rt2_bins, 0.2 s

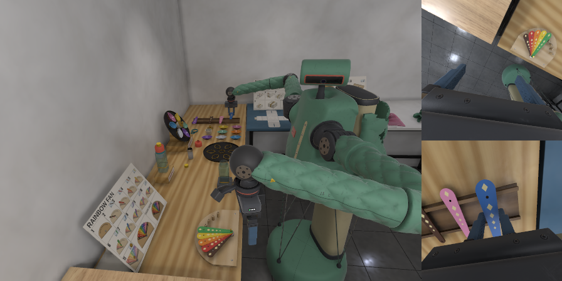R 350 -955 68, 0 0 -100, -97 23 0, 30. L 556 613 383, 0 0 -100, 0 -100 0, 110. Base. Camera 668 1115 934, -5 -88 -47, -99 9 -7

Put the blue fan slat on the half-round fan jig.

0 131 142 143 128 128 132 193 128 128 128 128 128 128 0 128 128 128
